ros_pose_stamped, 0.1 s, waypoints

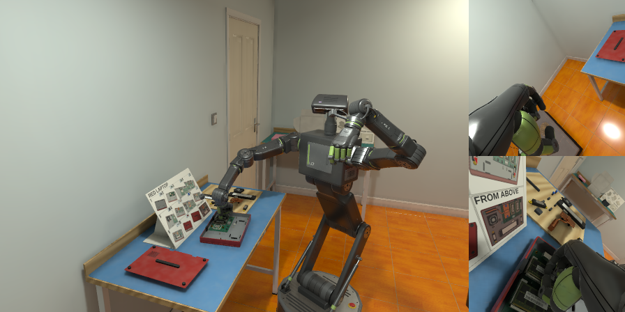R 502 -324 18, -3 -2 -100, -79 -61 4, 0, tips 17 35 106, 19 51 107, 7 43 74, -10 40 66, -22 39 60. L 481 358 504, -1 1 -100, -100 -9 1, 18, tips 17 -23 106, 17 -70 108, 6 -43 74, -10 -40 66, -22 -39 60. Base. Camera 1489 997 877, -60 -74 -29, -78 63 0
right_pose: {position: {x: 0.5024, y: -0.3238, z: 0.0179}, orientation: {x: 0.897, y: -0.442, z: -0.007, w: 0.017}}
right_gripper: {position: 0.0000}
right_thumb: {thumb_x: 0.0174, thumb_y: 0.0355, thumb_z: 0.1058}
right_index: {index_x: 0.0193, index_y: 0.0506, index_z: 0.1071}
right_middle: {middle_x: 0.0066, middle_y: 0.0433, middle_z: 0.0744}
right_ring: {ring_x: -0.0098, ring_y: 0.0402, ring_z: 0.0664}
right_little: {little_x: -0.0216, little_y: 0.0393, little_z: 0.0597}
left_pose: {position: {x: 0.4812, y: 0.3584, z: 0.5040}, orientation: {x: 0.737, y: -0.676, z: -0.005, w: 0.001}}
left_gripper: {position: 0.0184}
left_thumb: {thumb_x: 0.0166, thumb_y: -0.0233, thumb_z: 0.1065}
left_index: {index_x: 0.0168, index_y: -0.0702, index_z: 0.1076}
left_middle: {middle_x: 0.0065, middle_y: -0.0431, middle_z: 0.0740}
left_ring: {ring_x: -0.0099, ring_y: -0.0398, ring_z: 0.0658}
left_little: {little_x: -0.0215, little_y: -0.0386, little_z: 0.0597}
base: {forward: 0.0000, left: 0.0000, turn_left: 0.000}

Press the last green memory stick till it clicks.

right_pose: {position: {x: 0.5014, y: -0.3238, z: 0.0149}, orientation: {x: 0.896, y: -0.443, z: -0.010, w: 0.019}}
right_thumb: {thumb_x: 0.0174, thumb_y: 0.0392, thumb_z: 0.1069}
right_index: {index_x: 0.0191, index_y: 0.0507, index_z: 0.1080}
right_middle: {middle_x: 0.0064, middle_y: 0.0435, middle_z: 0.0738}
right_ring: {ring_x: -0.0099, ring_y: 0.0405, ring_z: 0.0653}
right_little: {little_x: -0.0214, little_y: 0.0394, little_z: 0.0598}
left_pose: {position: {x: 0.4821, y: 0.3573, z: 0.5039}, orientation: {x: 0.737, y: -0.676, z: -0.006, w: 0.000}}
left_gripper: {position: 0.0188}
left_thumb: {thumb_x: 0.0165, thumb_y: -0.0231, thumb_z: 0.1070}
left_index: {index_x: 0.0166, index_y: -0.0702, index_z: 0.1076}
left_middle: {middle_x: 0.0065, middle_y: -0.0432, middle_z: 0.0741}
left_ring: {ring_x: -0.0100, ring_y: -0.0400, ring_z: 0.0657}
left_little: {little_x: -0.0212, little_y: -0.0393, little_z: 0.0588}
